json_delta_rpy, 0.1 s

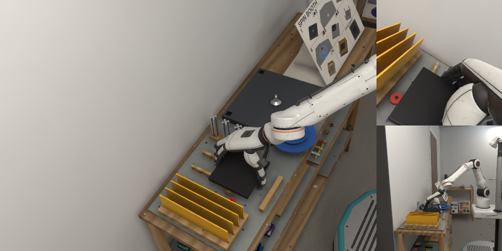R 591 398 62, 1 10 -99, 100 0 1, 136, tips 21 -14 175, 30 152 175, 6 152 175, -18 152 171, -39 147 146. Base. Camera 158 1031 1159, 47 -48 -74, -81 -57 -15

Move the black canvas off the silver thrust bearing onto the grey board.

{"arm": {"position": {"x": 18.3, "y": -1.7, "z": 0.0}, "grip": 0.95, "thumb": {"thumb_x": -0.1, "thumb_y": 3.6, "thumb_z": 1.0}, "index": {"index_x": 0.1, "index_y": -3.1, "index_z": 1.2}, "middle": {"middle_x": 0.0, "middle_y": -4.1, "middle_z": 2.2}, "little": {"little_x": 0.3, "little_y": -1.4, "little_z": 1.0}}}
